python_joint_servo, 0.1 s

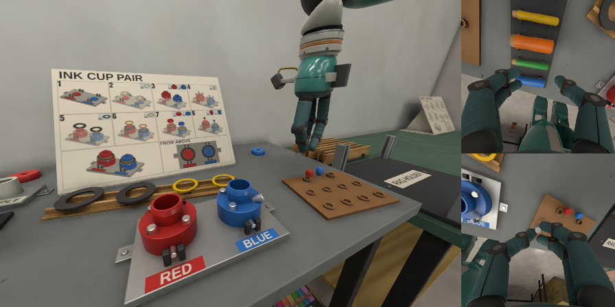R joints 94 84 -79 121 -85 84 -55, 403 -291 124, 3 -8 -100, 38 -92 8, 1, tips 0 -11 145, 12 10 147, -12 4 145. L joints 84 77 -65 121 -85 89 -10, 396 248 114, -1 2 -100, 29 -96 -2, 53, tips 0 36 146, 12 -35 146, -12 -35 146. Torso joints 468. Base. Head -23 20. Camera 193 -37 209, 86 -37 -34, -40 -92 0
right.servo_j([1.643, 1.470, -1.373, 2.111, -1.476, 1.467, -0.956])
right.gripper.move(0.001)
right.move_thumb(0.000, -0.011, 0.145)
right.move_index(0.012, 0.010, 0.147)
right.move_middle(-0.012, 0.004, 0.145)
left.servo_j([1.465, 1.352, -1.143, 2.113, -1.484, 1.548, -0.176])
left.gripper.move(0.053)
left.move_thumb(0.000, 0.036, 0.146)
left.move_index(0.012, -0.035, 0.146)
left.move_middle(-0.012, -0.035, 0.146)
torso.move(0.468)
base.move(0.000, 0.000, 0.000)
head.move(-0.408, 0.350)

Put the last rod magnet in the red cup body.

right.servo_j([1.689, 1.339, -1.391, 2.131, -1.500, 1.455, -1.104])
right.gripper.move(0.000)
right.move_thumb(0.000, -0.007, 0.143)
right.move_index(0.012, 0.003, 0.145)
right.move_middle(-0.012, 0.005, 0.145)
left.servo_j([1.467, 1.354, -1.140, 2.116, -1.483, 1.548, -0.175])
left.move_index(0.012, -0.036, 0.146)
head.move(-0.406, 0.350)
